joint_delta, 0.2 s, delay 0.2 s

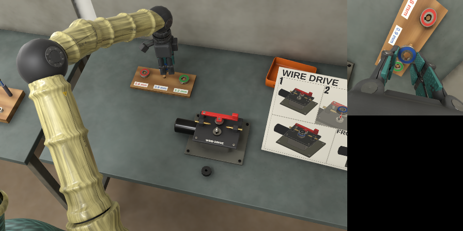R joints 131 -13 -37 90 41 -59 55, 802 -405 943, 0 -1 -100, 99 -13 0, 36. Torso joints 528. Base. Camera -187 -439 2084, 56 2 -83, -10 -99 -10

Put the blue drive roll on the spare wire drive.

R573502480592482505698490
